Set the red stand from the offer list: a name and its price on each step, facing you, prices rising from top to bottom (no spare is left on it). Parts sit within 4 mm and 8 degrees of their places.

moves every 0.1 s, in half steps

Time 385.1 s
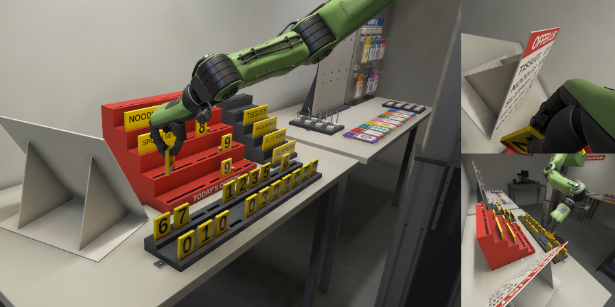C521 R473577447502594534404493526003t515537624i524554626m507556625r490543556e549516475

R503498511500500500500 B478501442
B475502433
R501498503t503515495i498491496m499492496 B473502428
R501500498 B472502427
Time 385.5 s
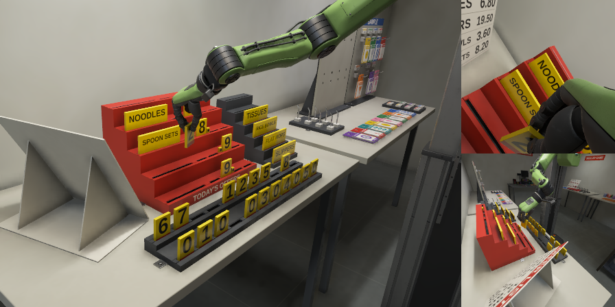C521 R481577498509594533411493546003t515537624i525554626m507556625r490543556e560516504

B472502430
B475502434
B478501444
B483501457
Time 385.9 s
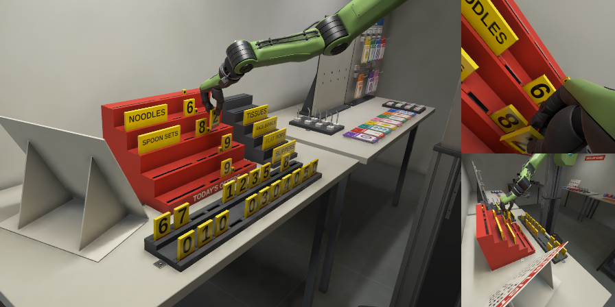C521 R497577538515594530421493561003t515537624i525554626m507556625r490543556e576516531

B489501471
R497498494 B495500486
R497498492
hold
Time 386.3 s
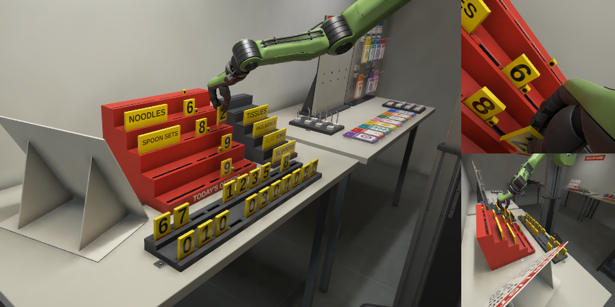C521 R501577545516594529424493564003t515537624i525554626m507556625r490543556e582516538

R500500498
R502500502
hold
hold
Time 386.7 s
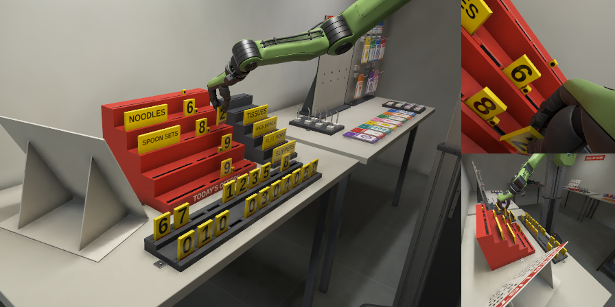C521 R501577545516594529423493564003t515537624i525554626m507556625r490543556e581516537

Rt504515495i497491497m499491496
hold
hold
hold
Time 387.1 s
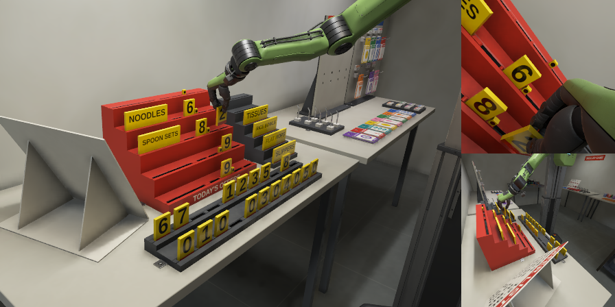C521 R501577545516594530423493564003t516537625i524555626m507555625r490543556e581516537

R487506509498502504500
R473514516494504505500
R473520514494504503500
R483524509494502501500
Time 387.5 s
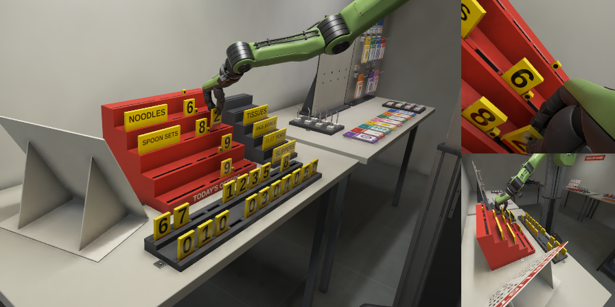C521 R496581547515596525425494566003t516537625i524555626m507555625r490543556e579516535

R494520505496502502500
R498514502
R500512502498500500500
R500512502
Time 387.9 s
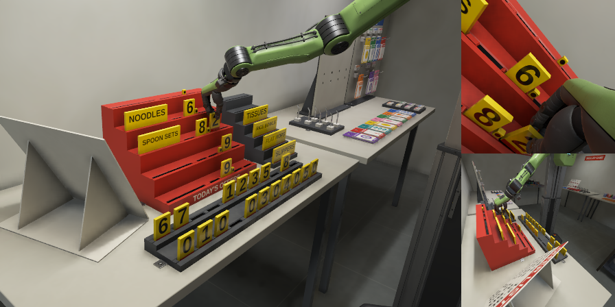C521 R495584548515596523426496567003t516537625i524555626m507555625r490543556e577516532

R500514500498500498500
R500518500498500498500
R500512500
hold
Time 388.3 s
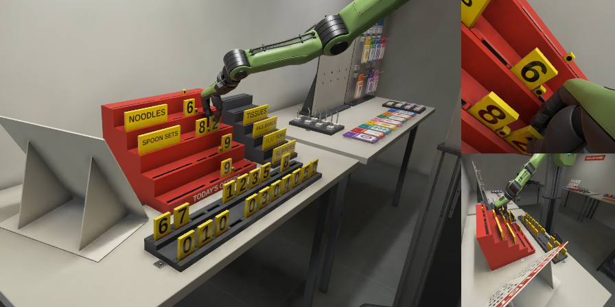C521 R495587548516596522425497566003t515537625i524554626m507555625r490543556e576516531

R500502500500500500500
R500502500
hold
Rt502512496i498493497m499495497
Rt501504499i499498499m500498499
R500500500t500499500i500501500m500501500
Rt500498500i500502500m500502500
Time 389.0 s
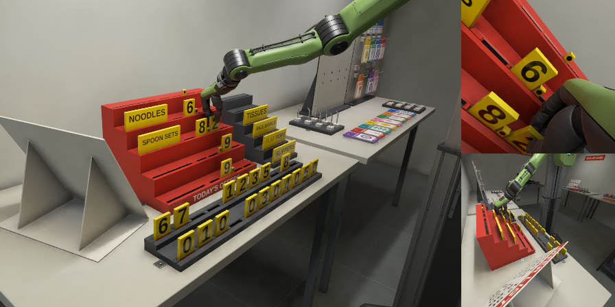C521 R495587548516596522425497566004t515536625i524555626m507556625r490543556e576516530

Rt500497500i500503500m500503500
Rt501496500i500504500m500504500
Rt500494500i500508500m500506500r500498504
Rt500497500i500506500r500497506
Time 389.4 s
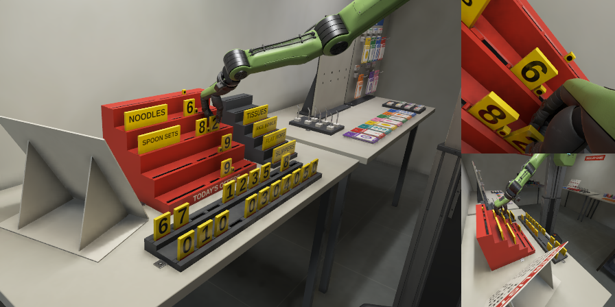C521 R495587548516596522425497566013t515531625i524560626m507560625r490542556e576516530

Rr500498508
Rm499503501
Rm499503501r500500504
hold
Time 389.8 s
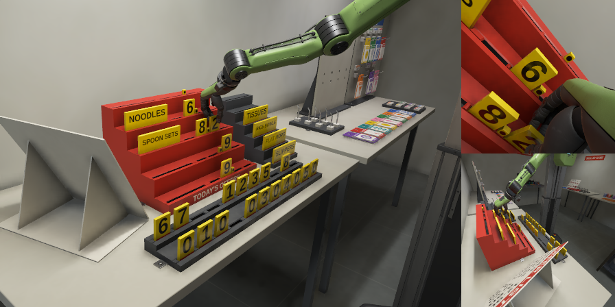C521 R495587548516596522425497566018t515530625i524564626m506562625r490540564e576516530

R500496500m500503501r500500502
R500480500504500502500m500504501
R502464502506502504500
R519464516507508509500m501500500
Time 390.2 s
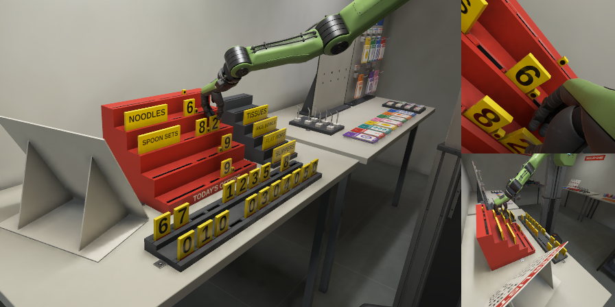C521 R495583548514596524426494567019t515530625i524564626m506565626r490540566e578516533

R535474531509514515500
R559494539506516523500i500499499m500498499
R575512541502516528500
R587530538495514530500
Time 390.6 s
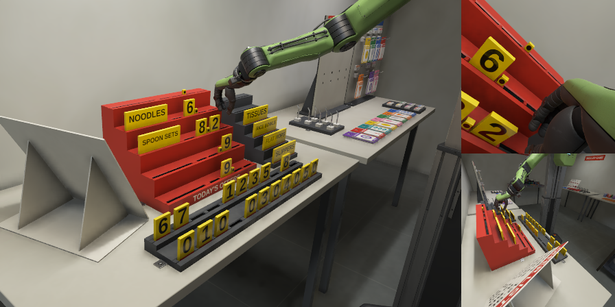C521 R504580554504596527434483573018t515530625i524563625m506564625r490540566e588515547

R590536532490514527500
R592538530484512525500
R592536530480512522500
R596536532476514520500
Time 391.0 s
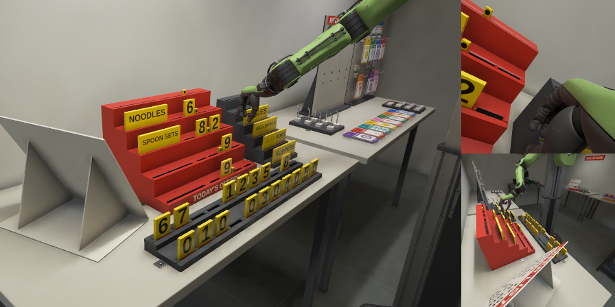C521 R525588562486597517446477581018t515530625i524563625m506564625r490540566e602508562

R597534536472516518500
R593534540471518516500
R585532539471518512500
R567528534477516506500
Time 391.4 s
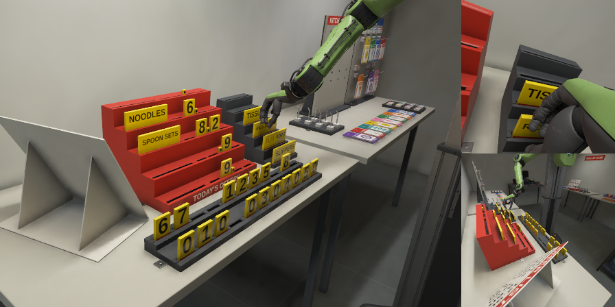C521 R541594569476597502457488589018t515530625i524563625m506564625r490540566e611498572

R546520524484512503500
R525512512492508501500
R510504505
R502500500500500500500
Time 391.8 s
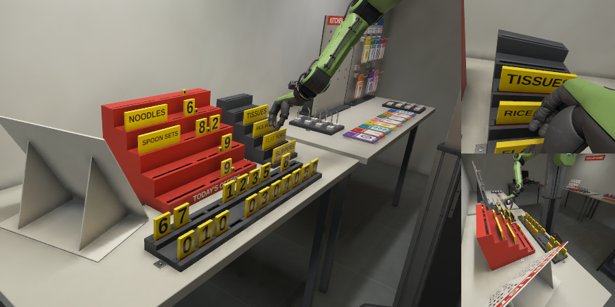C521 R550597573473596494464496593018t515530625i524563625m506564625r490540566e613496574

hold
B500500501
B500500507
B500500519
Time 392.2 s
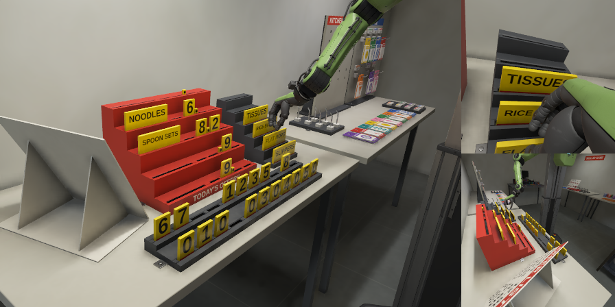C521 R550597573474596494464496593018t515530625i524563625m506564625r490540566e613496574

R498500498 B500500534
B501500548
R499500496 B501500559
R499500496 B501500567
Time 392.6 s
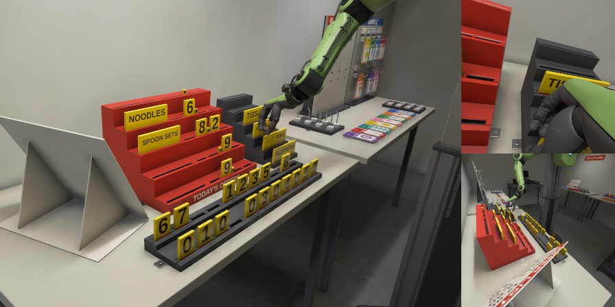C521 R538597556475596490452496587018t515530625i524563625m506564625r490540566e600496565

B501500573
B501500576
B501500576
B501500574
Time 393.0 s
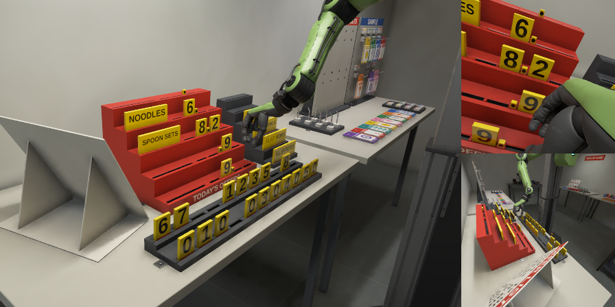C521 R523597524477596485434496575018t515530625i524563625m506564625r490540566e583496547

B501500569
B500500561
B500500551
B501500539
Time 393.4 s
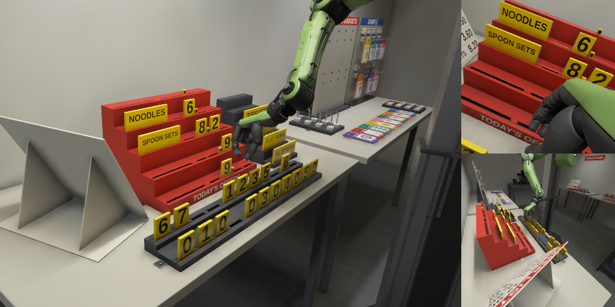C521 R517597498480596482422496563018t515530625i524563625m506564625r490540566e571496530

B501500525
R500500503 B500500511
hold
hold
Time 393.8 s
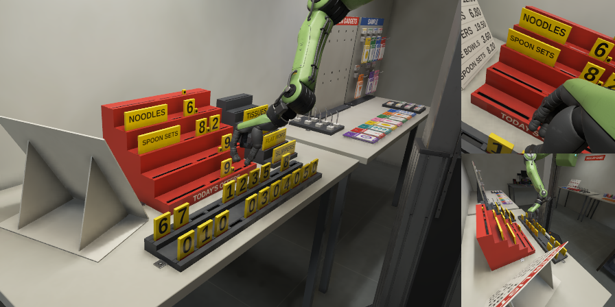C521 R516598489482596480418496557018t515530625i524563625m506564625r490540566e569496525

hold
R500498500
hold
hold
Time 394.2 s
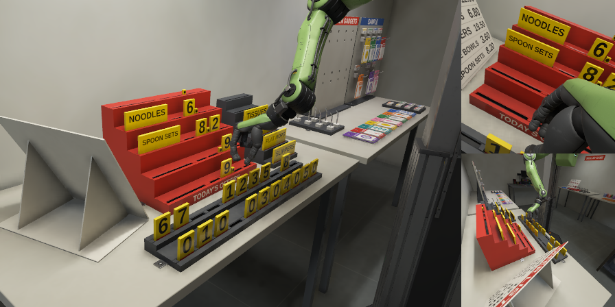C521 R516597489482596480418496558018t515530625i524563625m506564625r490540566e569496525

hold
R503516505497502498500
R508534509495506496500
R510552510495510493500
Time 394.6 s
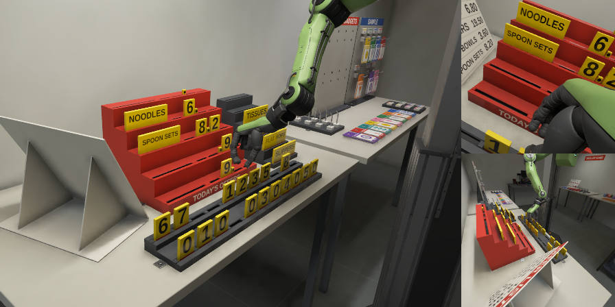C521 R517601490483596479419499559018t515530625i524563625m506564625r490540566e571499525

R508560509494512495500t500505499i500497500m500497500
R505556507495512496500t500506499i500496500m500496500
R503542502498508496500m500496500
R500522500t500504500i500496500m500496500
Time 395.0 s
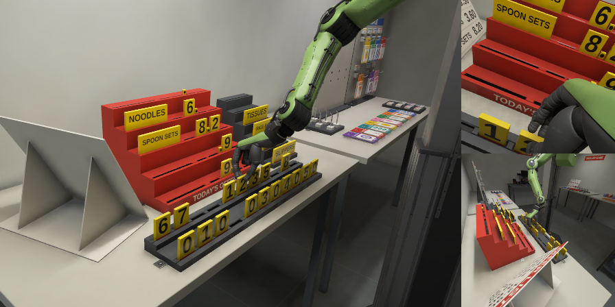C521 R518611492484596477424503565011t515534624i524560625m506561625r490540566e578510522

R500508500500502500500i500496500m500496500
R500500500t500503500i500496500m500496500
R500496500t500498500i500495500m500498500
R500480500502496501500t500503499i499499500
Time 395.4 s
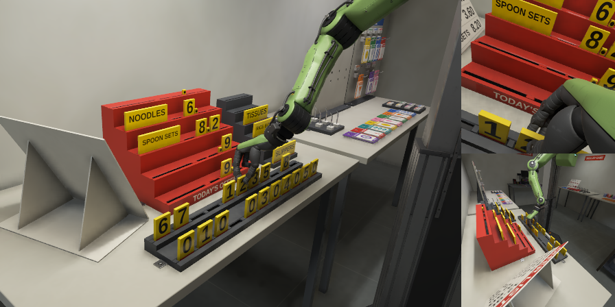C521 R518613492484596477425503566006t515536624i524556625m506557625r490540566e578511521

R498464503502492504500t501510497i499498499m500497498r500500498
R488454518502492504500t502516495i499497498m500495497r500500497
R474452536501494506500i499495497
R462448554502496507500i499493497m500494497r500500497
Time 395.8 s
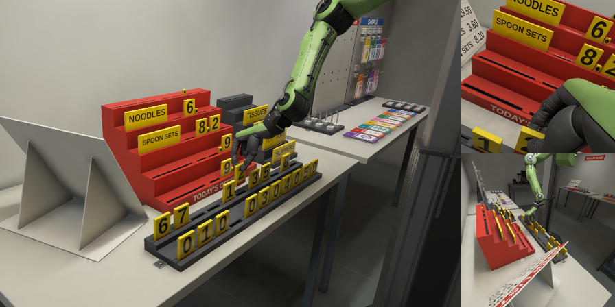C521 R515604495482596478422500562003t516538624i524557625m506557625r490540564e572501526

R455446569503496505500t501512496m499493497r500500497
R451452578505498504500
R450460583505502504500r500500497
R451474584503504502500
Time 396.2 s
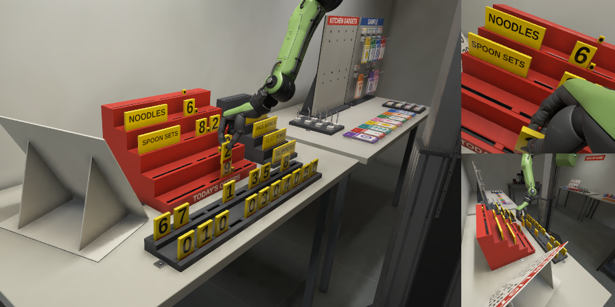C521 R506595509480596480421496561003t515538624i524556625m506557625r490540561e564486526

R455484579500506503500r500501497
R466492565500506503500
R477496548
R487498526i498493498r500501498
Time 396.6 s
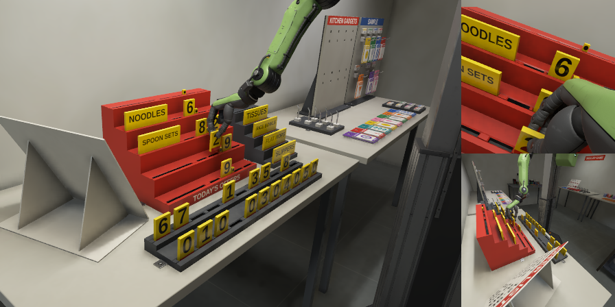C521 R498592524478596481423495564003t515538624i524556625m506556625r490541558e564486527

hold
hold
Rr500502499
hold
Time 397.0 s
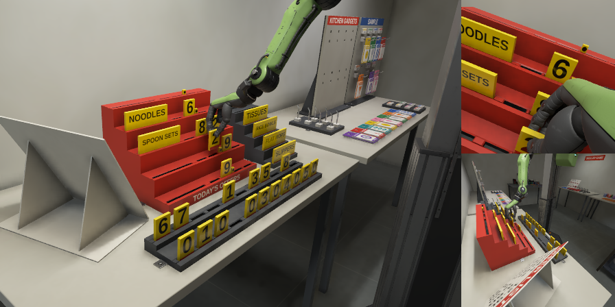C521 R496592526478596481423494564003t515538624i523556625m506556625r490542556e564486527

R500510500
R500520500498500499500
R502522501
R502516501
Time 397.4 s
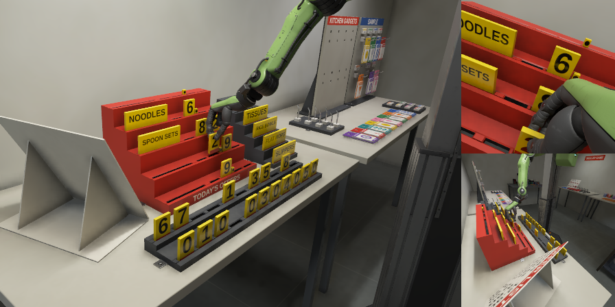C521 R496595527478596480423495564003t515538624i523556625m506556625r490544555e567490527

R501514498500500500500
R500512497
R500514500
R500518500
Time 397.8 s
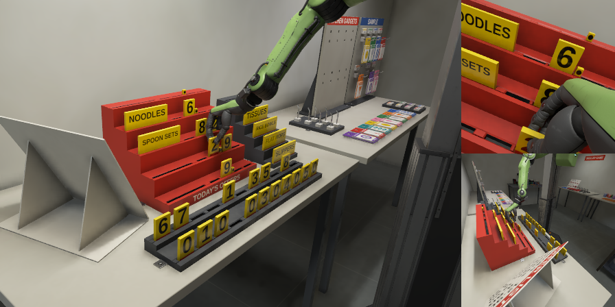C521 R496598526478596480423495564003t515538624i523556625m506556625r490544555e569494526

R500512500
R500504500
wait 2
Rt500506498i499496499m500497499
Rt501500500i500499500m500499500
